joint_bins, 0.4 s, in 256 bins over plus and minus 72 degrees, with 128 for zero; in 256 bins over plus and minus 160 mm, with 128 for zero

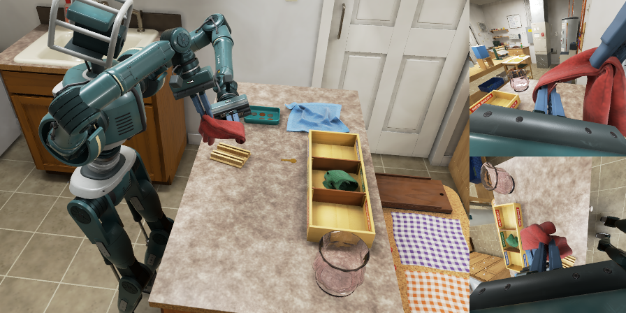R joints 142 31 -101 97 -67 95 136, 433 -124 302, 39 -8 -92, -88 -32 -35, 7. L joints 121 27 -115 107 -23 -10 -58, 508 -95 246, 45 -88 -14, -87 -40 -29, 4. Torso joints 472. Base. Camera 775 -993 900, -23 75 -62, 95 30 1

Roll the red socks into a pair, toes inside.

123 131 127 131 125 121 129 13 129 127 130 130 168 124 162 1 128 128 128 128
